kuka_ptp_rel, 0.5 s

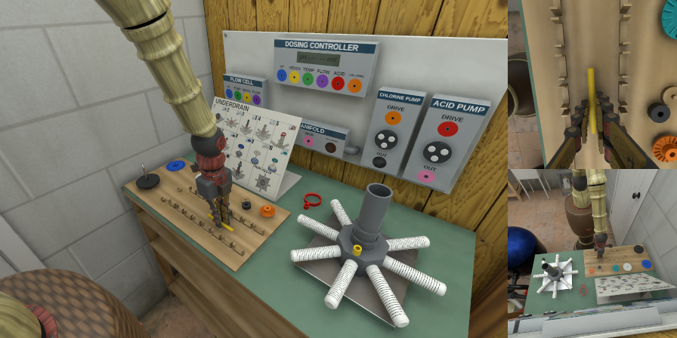R joints 0 20 45 93 1 21 101, 527 -2 29, 1 0 -100, 98 -21 1, 8. Torso joints 282. Base. Camera 112 -348 571, 73 39 -56, 45 -89 -3

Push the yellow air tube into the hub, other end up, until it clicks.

PTP_REL {A1 8.30, A2 -8.41, A3 0.15, A4 6.03, A5 -2.27, A6 -4.09, A7 -17.89}
GRIP(0.0)
